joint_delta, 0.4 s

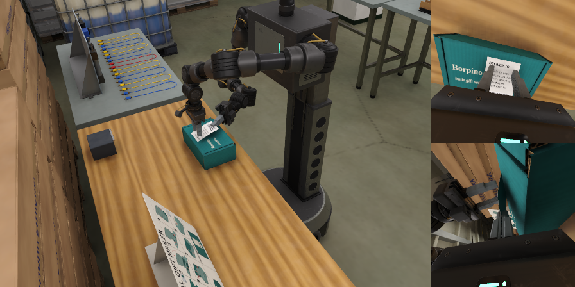R joints 11 22 -86 121 64 -22 -89, 412 -26 113, 91 40 -12, -14 1 -99, 0. L joints 99 -8 -120 84 -60 12 1, 498 -27 114, 0 0 -100, -3 -100 0, 38. Torso joints 781. Base. Camera 1002 1252 1117, -33 -71 -62, -88 47 -7

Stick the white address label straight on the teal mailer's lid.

R498502498484496510511509 L482491473487526491499498 B500500500
